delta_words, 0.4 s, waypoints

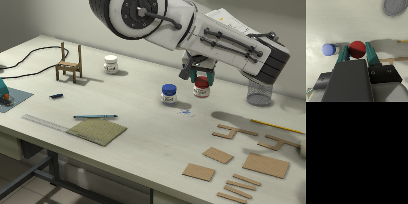R 167 670 1434, 19 87 47, 93 0 -37, 45. Camera 783, 1 47 89, 100 -2 0

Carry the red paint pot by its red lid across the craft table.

R left 68 down 5 near 88 ccw 6 close 10
